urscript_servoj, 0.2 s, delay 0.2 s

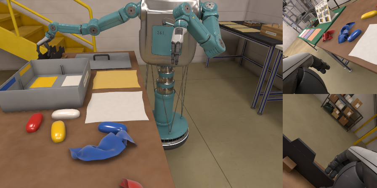R joints 9 63 64 36 21 -59 1, 184 -891 66, 0 0 -100, 24 -97 0, 32, tips 15 23 124, 21 70 126, 4 70 126. L joints 63 9 -42 109 21 -115 48, 521 67 212, 0 0 -100, -100 0 0, 96, tips 15 12 123, 21 -106 124, 4 -106 125. Torso joints 297. Base. Camera 1447 83 510, -86 -17 -48, -19 98 0
servoj([0.1547, 1.0915, 1.1148, 0.6300, 0.3659, -1.0292, 0.0259]) # right
rq_move(171) # right
set_thumb([0.015, 0.023, 0.124]) # right
set_index([0.021, 0.070, 0.126]) # right
set_middle([0.004, 0.070, 0.126]) # right
servoj([1.0987, 0.1614, -0.7260, 1.8977, 0.3645, -2.0145, 0.8375]) # left
rq_move(0) # left
set_thumb([0.015, 0.012, 0.123]) # left
set_index([0.021, -0.106, 0.124]) # left
set_middle([0.004, -0.106, 0.125]) # left
set_torso([0.297])
set_base([0.000, 0.000, 0.0000])

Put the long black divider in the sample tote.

servoj([0.1540, 1.0910, 1.1153, 0.6315, 0.3655, -1.0298, 0.0267]) # right
rq_move(203) # right
set_thumb([0.015, 0.028, 0.124]) # right
set_index([0.021, 0.063, 0.126]) # right
set_middle([0.004, 0.063, 0.126]) # right
set_base([0.000, 0.000, 0.0001])
